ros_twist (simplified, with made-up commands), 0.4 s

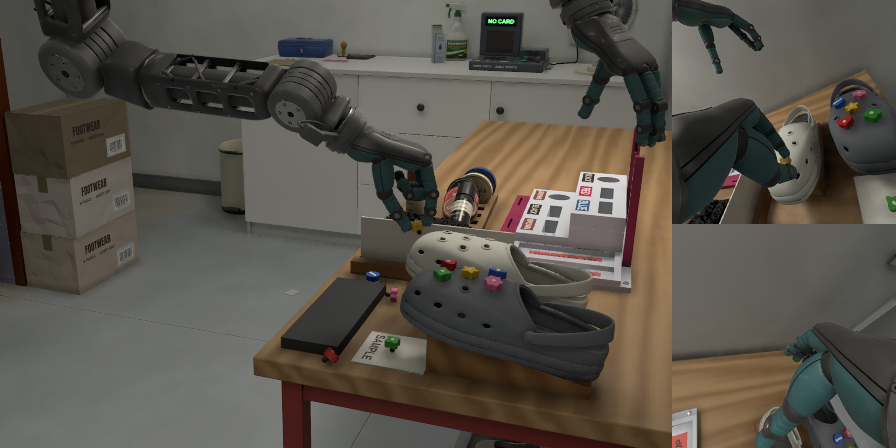R 432 -333 284, 14 4 -99, -49 -87 -10, 96, tips 15 -12 123, 21 106 124, 4 106 125, -13 107 122. L 281 -112 156, 11 -22 -97, -51 82 -24, 3, tips 15 -34 125, 16 -61 126, 6 -44 68, -10 -41 61. Base. Camera -620 -506 476, 82 47 -32, 50 -87 0

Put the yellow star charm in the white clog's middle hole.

right_twist: {linear: {x: 0.000, y: 0.000, z: 0.000}, angular: {x: 0.00, y: 0.00, z: 0.00}}
right_gripper: {position: 0.096}
right_thumb: {thumb_x: 0.000, thumb_y: 0.000, thumb_z: 0.000}
right_index: {index_x: 0.000, index_y: 0.000, index_z: 0.000}
right_middle: {middle_x: 0.000, middle_y: 0.000, middle_z: 0.000}
right_ring: {ring_x: 0.000, ring_y: 0.000, ring_z: 0.000}
left_twist: {linear: {x: 0.049, y: -0.050, z: 0.007}, angular: {x: 0.15, y: 0.29, z: 0.68}}
left_gripper: {position: 0.000}
left_thumb: {thumb_x: 0.000, thumb_y: 0.000, thumb_z: 0.000}
left_index: {index_x: 0.000, index_y: 0.000, index_z: 0.000}
left_middle: {middle_x: 0.000, middle_y: 0.000, middle_z: 0.000}
left_ring: {ring_x: 0.000, ring_y: 0.000, ring_z: 0.000}
cmd_vel: {linear: {x: 0.000, y: 0.000}, angular: {z: 0.000}}
